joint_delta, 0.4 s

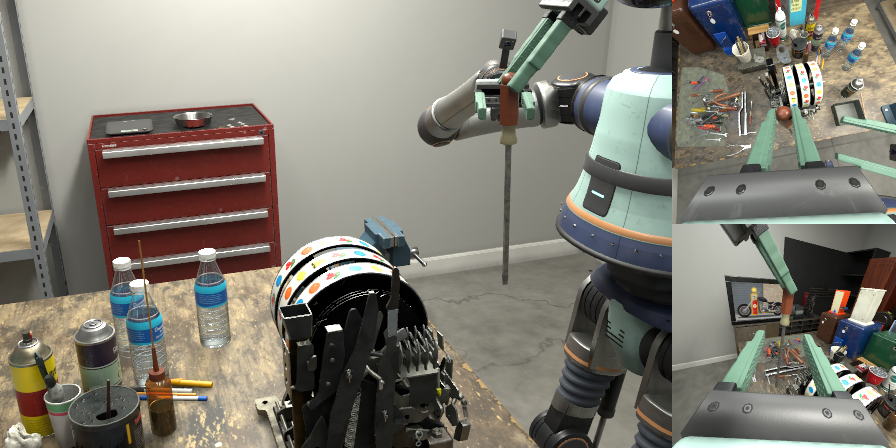R joints 77 18 -60 116 -137 43 41, 430 150 1331, 43 90 -5, 90 -43 -1, 56. L joints 142 49 -96 93 -78 92 37, 480 250 1394, 61 -6 -79, -12 -99 -2, 22. Torso joints 432. Camera 941 1044 1540, -25 -90 -35, -96 28 -2

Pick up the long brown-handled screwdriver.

R495484497482490493498492 L487513515487520494428478
